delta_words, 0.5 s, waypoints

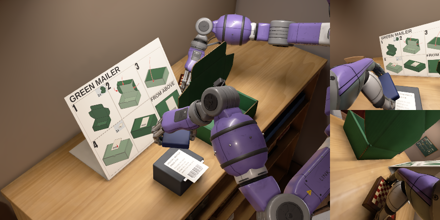R 107 1016 1270, -21 98 4, -21 0 -98, 96, tips 15 -12 123, 21 106 124, 4 106 125, -13 107 122. L 34 811 781, 3 98 21, 99 0 -12, 70, tips 15 -5 124, 21 -90 125, 4 -90 126, -13 -90 122. Base. Camera 1035, 0 68 74, 100 0 0

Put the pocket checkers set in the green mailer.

R right 0 close 7t499507501i500497501m500491500r500487500 L right 0 close 15t500476498i500514500m500506499r500505500 B500500500
